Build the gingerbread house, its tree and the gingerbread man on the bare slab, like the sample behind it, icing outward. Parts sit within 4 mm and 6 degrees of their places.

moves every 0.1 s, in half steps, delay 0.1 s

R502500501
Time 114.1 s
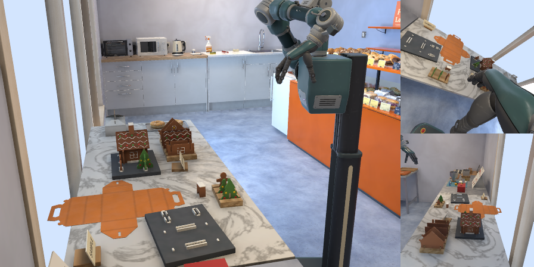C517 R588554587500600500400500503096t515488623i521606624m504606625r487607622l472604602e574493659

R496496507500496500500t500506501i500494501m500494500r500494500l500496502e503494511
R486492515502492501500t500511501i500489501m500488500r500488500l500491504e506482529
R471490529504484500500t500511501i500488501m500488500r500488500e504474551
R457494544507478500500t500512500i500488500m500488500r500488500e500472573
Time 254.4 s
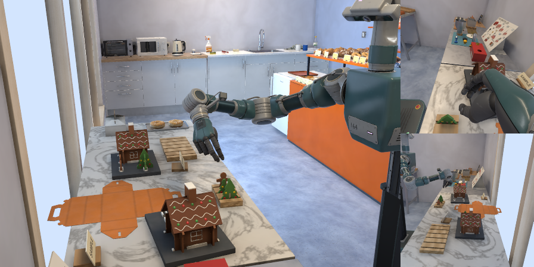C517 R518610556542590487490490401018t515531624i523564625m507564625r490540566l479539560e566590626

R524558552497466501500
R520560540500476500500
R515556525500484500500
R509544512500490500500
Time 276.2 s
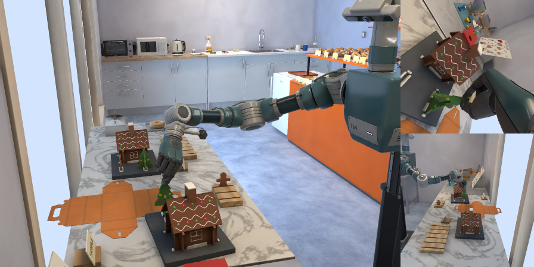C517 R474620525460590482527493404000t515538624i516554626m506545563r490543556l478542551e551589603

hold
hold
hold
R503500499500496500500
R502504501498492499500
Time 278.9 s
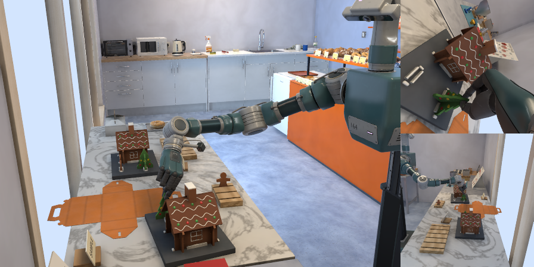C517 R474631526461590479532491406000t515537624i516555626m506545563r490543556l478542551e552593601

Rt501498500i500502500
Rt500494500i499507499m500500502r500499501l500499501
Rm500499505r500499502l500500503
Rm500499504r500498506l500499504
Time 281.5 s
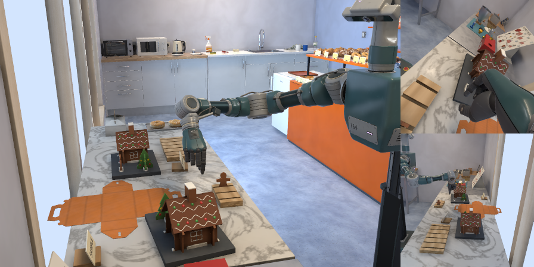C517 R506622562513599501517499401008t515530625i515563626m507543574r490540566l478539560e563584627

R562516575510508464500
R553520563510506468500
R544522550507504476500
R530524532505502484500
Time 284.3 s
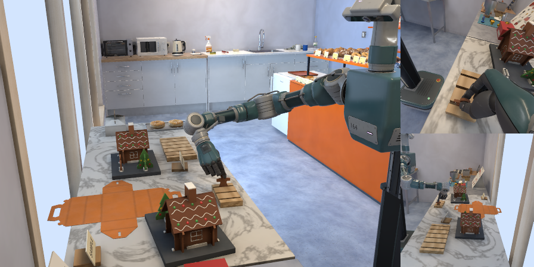C517 R522639581542591507511502401000t515536625i517551625m507543572r490540564l479540558e571587633

R503486499i501493497m500500497r500500497l501500498e495488501
R503476499m500500497l500500498
R502468497500500500500m500500497r500500497l500500498
R502466497
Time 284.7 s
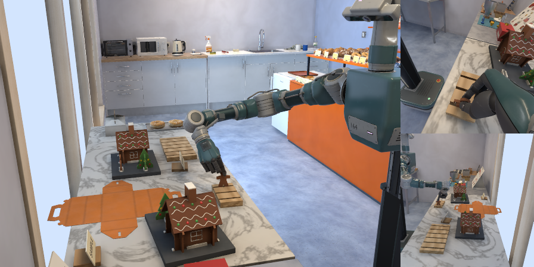C517 R522635581542591507511502401000t515536625i517551625m507543568r490540561l479540555e570585634

R503470499i501493497m500500497r500501497l500501498
R503476499
R502484497
Ri501493497m500501498r500501498l500501498
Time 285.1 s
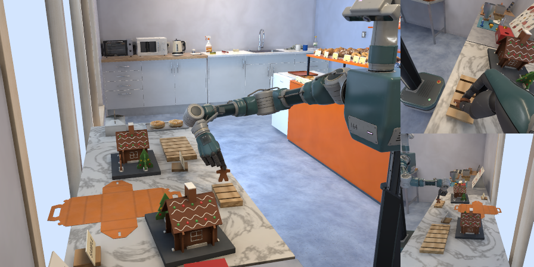C517 R522630581542591507511502401000t515536625i517551625m507543565r490541558l478541553e570583634

R503498499
hold
Ri501493497m500501499r500501499
hold
R501496494500504500500
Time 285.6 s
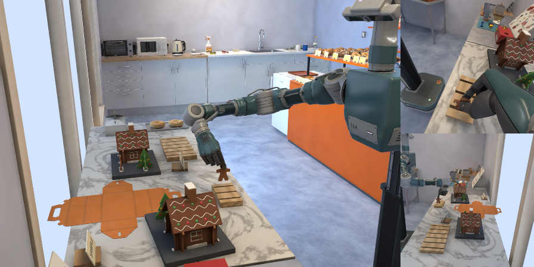C517 R522630581542591507511502401000t515536625i517551625m507545563r490542556l478542551e570583634

R498490487500508500500
R492486479501516503500
R486488468500526504500
R484490460500532504500
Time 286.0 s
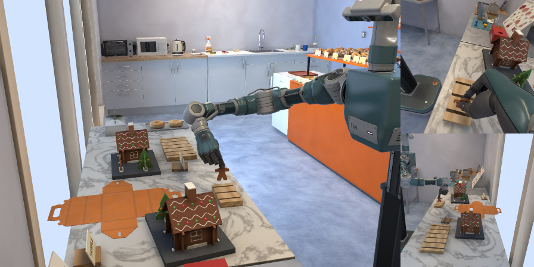C517 R520627577541591502500502400000t515536625i517551625m507545563r490542556l478542551e571583635

R482492456500536504500
R480494455501538505500
R481496454502540504500
R481496454502540504500
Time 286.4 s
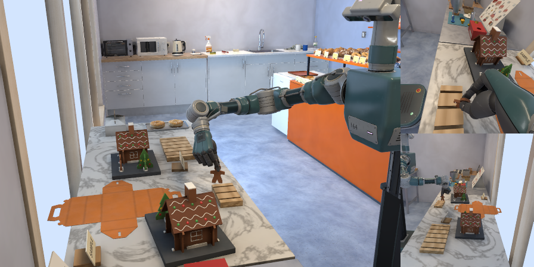C517 R515626567538592492472503404000t515536625i517551625m507545563r490542556l478542551e572583636

R481496454501540505500
R481498454501538505500
R481500454501538505500t503515495i501494497r499501500
R482500452501540505500
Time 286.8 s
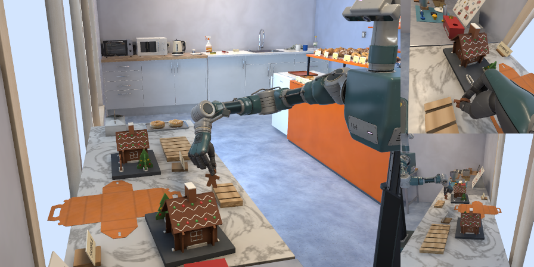C517 R511626559533593484449503414000t515536625i517551625m507545563r490542556l478542551e572583636

R482498452502540504500e493496496
R482498452502538504500
R481500454502538504500
R481502454502540504500
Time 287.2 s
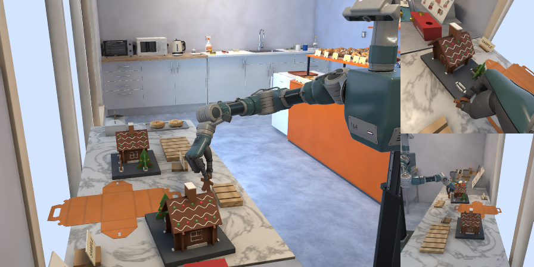C517 R506626548525594477427503432000t515536625i517551625m507545563r489543556l478542551e571583635

R482502452504540505500
R482504452505540503500
R483506455503538502500
R484508457503534502500
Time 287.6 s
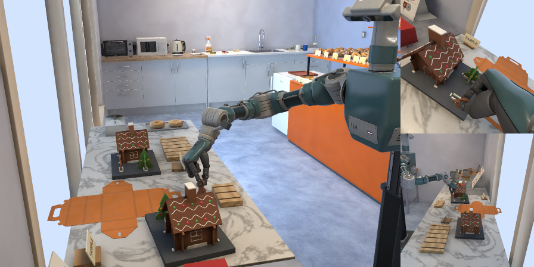C517 R501627537515595473409503459000t515536625i517551625m507545563r489543556l478542551e565587628

R487508464503530502500
R489508472502524501500
R495510481502516501500
R500510488502508501500
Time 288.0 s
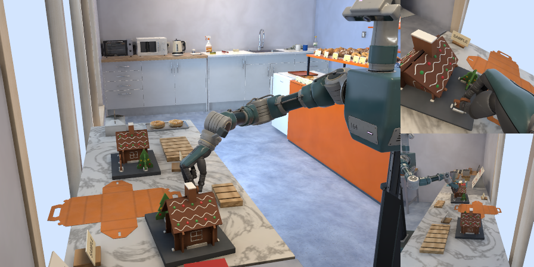C517 R498629532511595472403503474000t515536625i517551625m507545563r489543556l478542551e562590623

R501504494501504503500
hold
hold
R503508499499496497500
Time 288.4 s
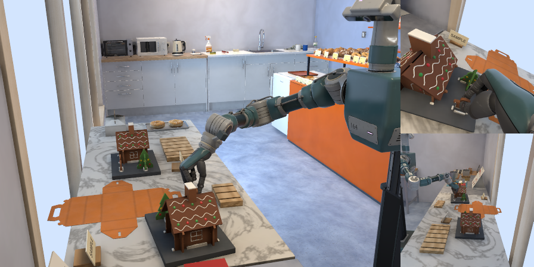C517 R497630531509596472403502477000t515536625i517551625m507545563r489543556l478542551e562591621

R504516500499494495500
R503520499
R503518499
R505512496
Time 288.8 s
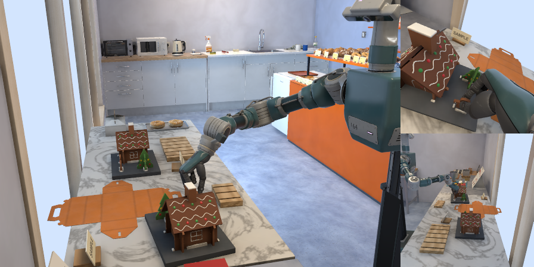C517 R497634531512595472403505475000t515536625i517551625m507545563r489543556l478542551e562592621

R506504494t504516495
R503502499492500498500
R498502508485500493500
R496504514481500493500
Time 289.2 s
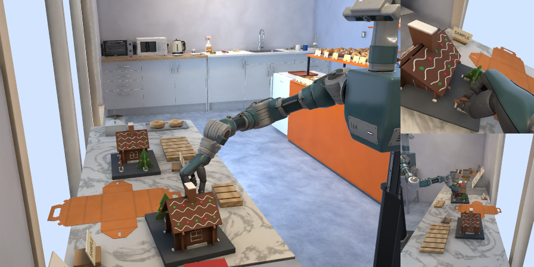C517 R498635531513594468403505474000t516536625i517551625m507545563r489543556l478542551e563593621

R497504512483500494500
R500502507489500495500
R502502501
hold
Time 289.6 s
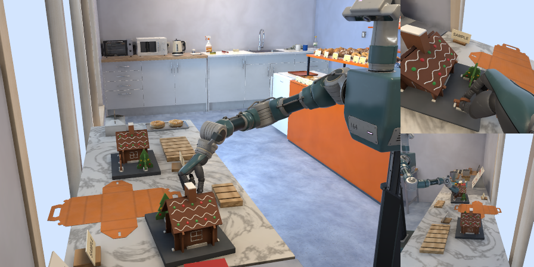C517 R497636533517589459404506474000t516536625i517551625m507545563r489543556l478542551e566593624

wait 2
Rt501508498i500497499
Rt501500500i500501500
Rt500499500
Rt500499500i499502501
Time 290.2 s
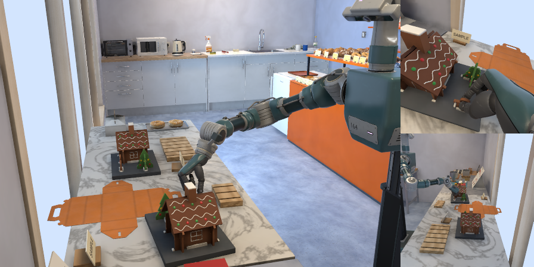C517 R497636533517590459404506474000t516534625i517551626m507545563r489543556l478542551e566593624

Rt500499499i499503501
Rt500499499i499505501
Rt500493499i498511500m500499504r500498503l501498502
Ri498513501m500498507r501497504l500499503
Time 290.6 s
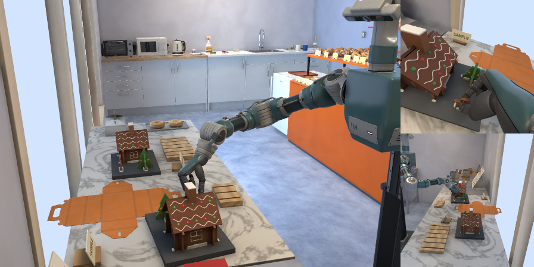C517 R497636532517590459404506474002t515532625i516554626m507545563r489543556l478542551e566593624

Rt500497500m500499508r500498507l501498506
Rt500501500i500503499m500500506r500499505
Rt500503500m499500505r500500504l500500503
Rm499500502l500500502
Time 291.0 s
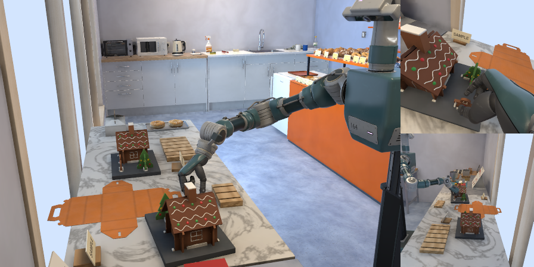C517 R497636532517590459404506474011t515528624i515565626m507544571r490540563l479539557e566593624

Rm500500502r500500502l500500502
Rm500500501r500500502
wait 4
R503484499e497488505
R503468499
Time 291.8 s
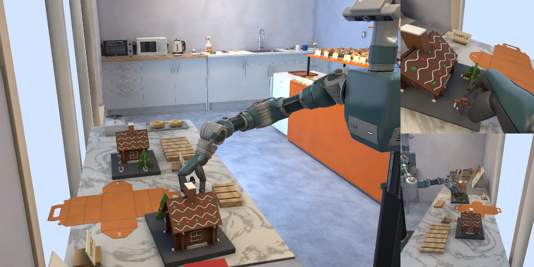C517 R497636533517590459404506474009t515530624i515564626m506543574r490540566l478539559e565592624

R503448499
R504432498t500498500i500502500
R508422498t500492500i500508500
R514422499t500490500i500510500
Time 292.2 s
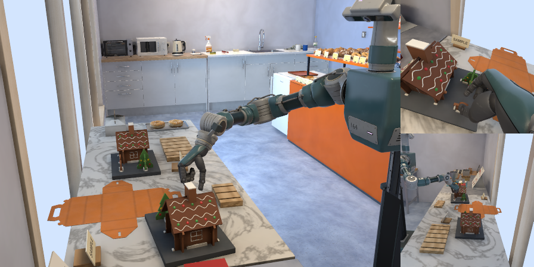C517 R497626533517590459404506474009t515530624i515564626m506544574r490540566l478539559e564589625

R532428498
R545436499
R547444500t500498500
R540454499
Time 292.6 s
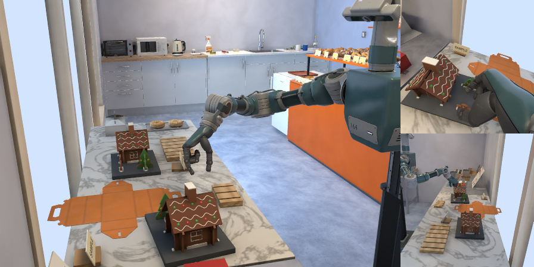C517 R503611533517590459404506474023t515520624i516574626m506544574r490540566l478539559e564584628

R529466499
R520476498
R511488497500500500500
hold
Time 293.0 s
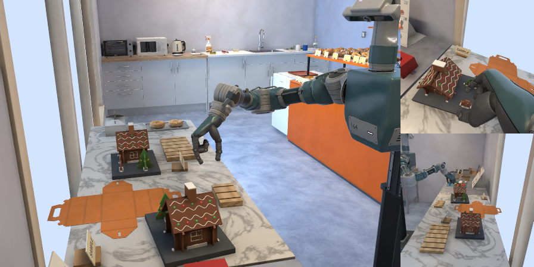C517 R509603533517590459404506474025t515519624i515574626m506544574r490540566l478539559e565581630

R503498499
hold
hold
hold
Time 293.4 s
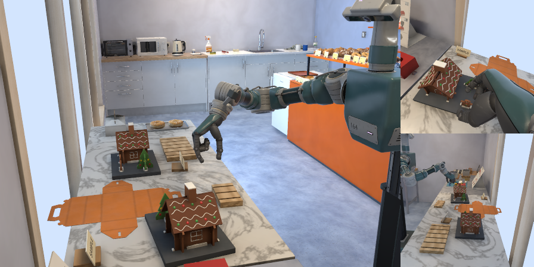C517 R509602533517590459404506474025t515519624i515574626m506544574r490540566l478539559e565581630

hold
hold
hold
hold
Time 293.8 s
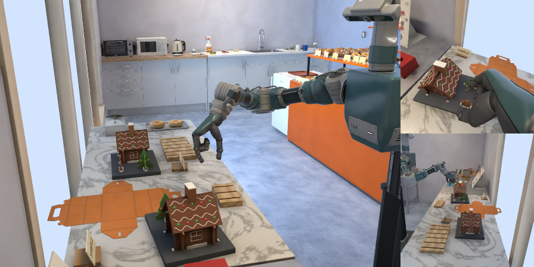C517 R509602533517590459404506474025t515519624i515574626m506544574r490540566l478539559e565581630

done
